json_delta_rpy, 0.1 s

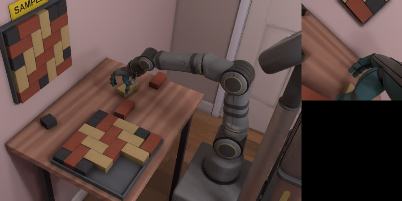R 520 -17 81, 6 -1 -100, 99 -15 6, 49, tips 13 9 105, 18 70 105, 4 70 105. Base. Camera -24 886 940, 31 -69 -66, -88 -47 7

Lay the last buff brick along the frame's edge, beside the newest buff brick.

{"arm": {"position": {"x": 2.8, "y": -11.7, "z": -7.4}, "rotation": {"roll": -0.2, "pitch": 0.6, "yaw": -0.5}}}
